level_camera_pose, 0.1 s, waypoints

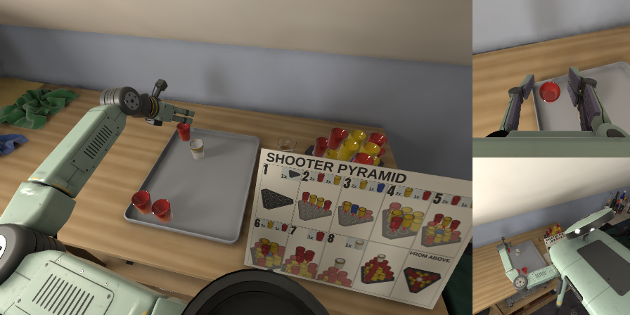R -192 464 623, 36 65 67, 88 0 -47, 61. Base. Head 12 48. Camera 584, 0 74 67, 100 0 0
R452616406536565567588500453061 B500500500 E500500

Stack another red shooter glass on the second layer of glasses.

R451616406535564568589501454061 E497497
